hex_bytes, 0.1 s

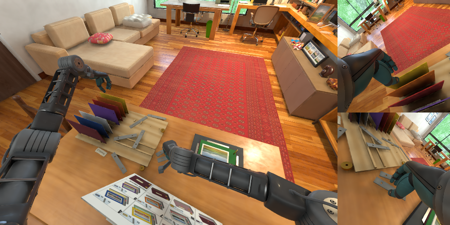R -2 640 269, -1 100 0, -34 -1 94, 22, tips 15 28 125, 24 65 126, 6 65 126, -10 41 66. L -375 476 610, -1 100 -4, -34 -4 -94, 20, tips 15 -29 124, 24 -64 126, 6 -64 125, -10 -41 66. Base. Camera 668, 0 75 66, 100 0 0

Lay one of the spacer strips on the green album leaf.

8017FC816809812800C56800800800800800800800800800800800800800800800800800800CA2800800800800800800800800800800800800800800800
